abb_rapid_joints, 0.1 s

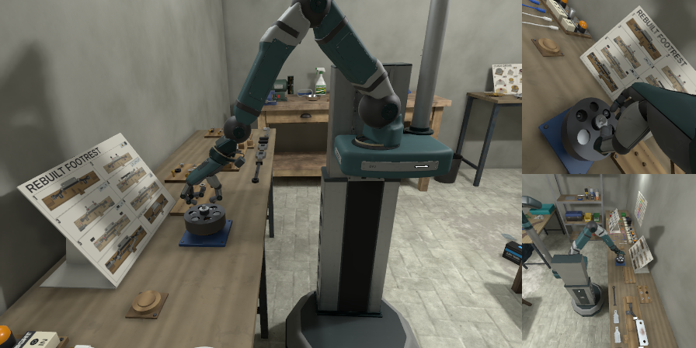R joints 74 33 119 -8 0, 220 -507 98, 0 0 -100, 28 -96 0, 20, tips 17 22 106, 17 71 108, 6 43 74. Torso joints 699. Base. Camera 966 -264 508, -92 -9 -39, -8 100 -4
MoveAbsJ [74.1,32.6,118.6,-8.2,-0.2], vmax, fine, tool0;
g_MoveTo 19.9;
Set_thumb [16.7,22.5,106.3];
Set_index [16.7,71.3,107.8];
Set_middle [6.2,43.5,73.7];
Set_torso [698.7];
Set_base [0.0,0.0,0.0];

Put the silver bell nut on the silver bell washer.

g_MoveTo 31.4;
Set_thumb [17.7,11.5,119.3];
Set_index [14.7,85.3,121.8];
Set_middle [6.2,43.5,73.8];
Set_base [0.1,0.0,0.0];
